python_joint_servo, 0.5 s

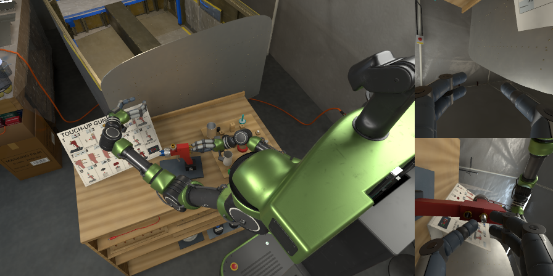R joints -21 5 90 38 -53 -67, 569 135 1050, 35 93 7, -27 3 96, 15, tips 0 -17 145, 12 17 147, -12 14 146. L joints 23 38 70 67 -53 -154, 792 285 1248, 42 -90 -11, 91 42 -4, 51, tips 0 34 145, 12 -33 146, -12 -34 146. Torso joints 736. Base. Camera -84 457 2066, 52 -32 -79, -53 -85 -1
right.servo_j([-0.363, 0.091, 1.577, 0.667, -0.924, -1.171])
right.gripper.move(0.015)
right.move_thumb(0.000, -0.017, 0.145)
right.move_index(0.012, 0.017, 0.147)
right.move_middle(-0.012, 0.014, 0.146)
left.servo_j([0.402, 0.667, 1.220, 1.177, -0.927, -2.695])
left.gripper.move(0.051)
left.move_thumb(0.000, 0.034, 0.145)
left.move_index(0.012, -0.033, 0.146)
left.move_middle(-0.012, -0.034, 0.146)
torso.move(0.736)
base.move(0.000, 0.000, 0.000)

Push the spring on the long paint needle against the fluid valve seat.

right.servo_j([-0.349, 0.060, 1.630, 0.648, -0.948, -1.151])
right.gripper.move(0.018)
right.move_thumb(0.000, -0.018, 0.145)
right.move_middle(-0.012, 0.016, 0.147)
left.servo_j([0.402, 0.666, 1.221, 1.177, -0.927, -2.694])
left.move_index(0.012, -0.034, 0.146)
left.move_middle(-0.012, -0.033, 0.146)
